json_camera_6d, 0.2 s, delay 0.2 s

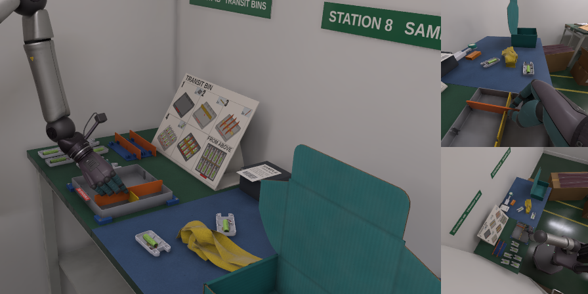R -271 119 1299, 47 66 58, 49 36 -80, 0, tips 15 38 124, 17 52 125, 6 44 68, -10 41 61, -21 40 55. Base. Camera 651, 5 -93 -37
{"arm": {"position": [-0.271, 0.119, 1.299], "rotation": [0.734, -0.661, 0.154, 0.487, 0.355, -0.798], "gripper": 0.000, "thumb": [0.015, 0.038, 0.124], "index": [0.017, 0.052, 0.125], "middle": [0.006, 0.044, 0.068], "ring": [-0.010, 0.041, 0.061], "little": [-0.021, 0.040, 0.055]}, "base": [0.000, 0.000, 0.000]}

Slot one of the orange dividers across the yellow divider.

{"arm": {"position": [-0.272, 0.130, 1.304], "rotation": [0.732, -0.664, 0.152, 0.488, 0.355, -0.798], "gripper": 0.000, "thumb": [0.015, 0.042, 0.123], "index": [0.017, 0.048, 0.125], "middle": [0.006, 0.044, 0.069], "ring": [-0.010, 0.041, 0.061], "little": [-0.021, 0.040, 0.055]}, "base": [0.000, 0.000, 0.000]}
